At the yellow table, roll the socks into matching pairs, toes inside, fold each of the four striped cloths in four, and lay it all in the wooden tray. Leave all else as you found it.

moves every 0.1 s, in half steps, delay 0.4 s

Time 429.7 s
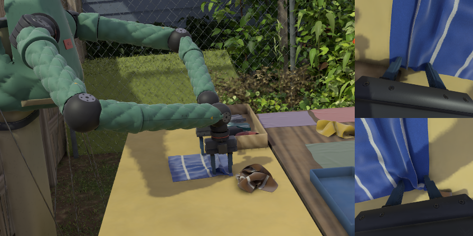C516 R526670661500600500600500508048e417587600 L519670713500600500400500496058e494565827

R485498500 L493500504
R485500500 L492500502500500500500
R486500502 L492500502
R486500502
L494500502
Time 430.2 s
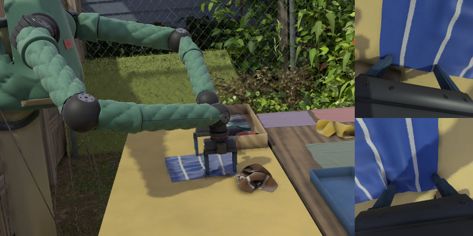C516 R524670661500600500600500508091e417586599 L519670713500600500400500496101e494565827

hold
R496500501
hold
hold
hold
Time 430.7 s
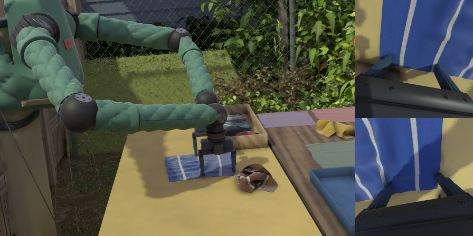C516 R522670661500600500600500508103e415586598 L518670713500600500400500496102e494565827

R494478502 L496480501
R494460500498502501500 L494464502
R496464499 L494468502
R497482503 L494484502
hold
L501496502
hold
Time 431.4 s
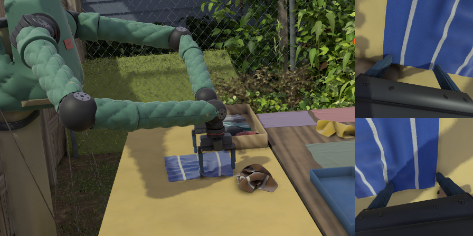C516 R521666660500600500600500507104e414585597 L518666713500600500400500496102e494563828

hold
R488490502500500500460 L488490502500500500460
R477482499500500500460 L479484500500500500460
R465478496500502500460 L471482501500500500460
R456482495500504500464 L462484499500500500461e499498492
